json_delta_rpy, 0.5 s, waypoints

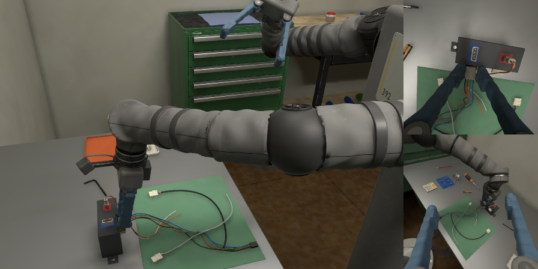R 412 -111 437, 49 72 -50, 87 -34 37, 124. L 710 56 85, 17 4 -98, 23 -97 0, 20. Camera 563 647 661, -5 -86 -51, -100 5 1

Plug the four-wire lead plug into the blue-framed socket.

{"right": {"position": {"x": 0.0, "y": 0.0, "z": -0.1}}, "left": {"position": {"x": 11.5, "y": 2.2, "z": 3.6}, "rotation": {"roll": 0.0, "pitch": 0.9, "yaw": -0.1}, "grip": 0.00}}
